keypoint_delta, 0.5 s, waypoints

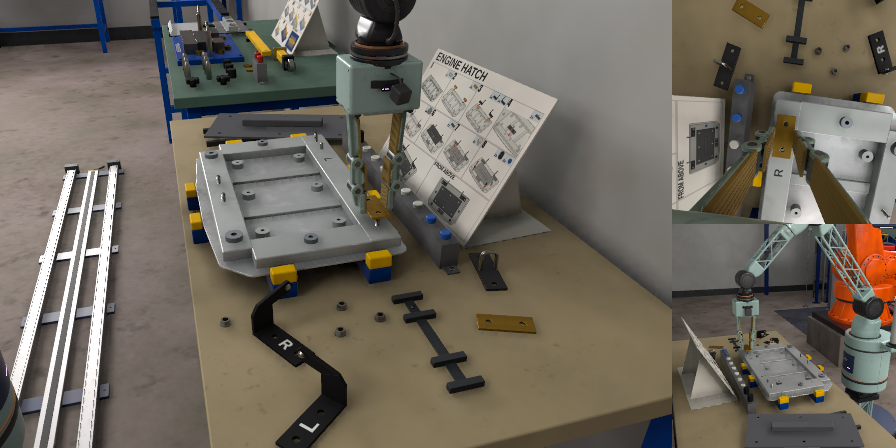R 66 453 926, 0 100 0, -96 0 -28, 35. Camera 558, 0 48 88, 100 0 0

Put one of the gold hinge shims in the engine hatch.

R500521500490500498509500503
